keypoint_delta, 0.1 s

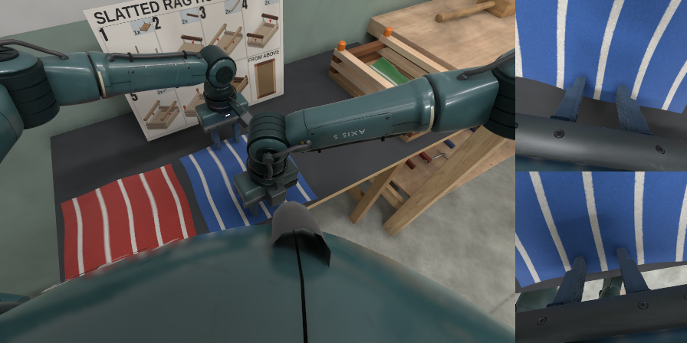R 15 483 255, 0 100 0, 88 0 48, 40. L -79 485 442, 0 100 0, -88 0 -48, 40. Base. Head 7 54. Camera 503, 0 81 58, 100 0 0

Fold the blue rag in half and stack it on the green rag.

R500506500 L500505500500500500500500500 B500500500 E500500
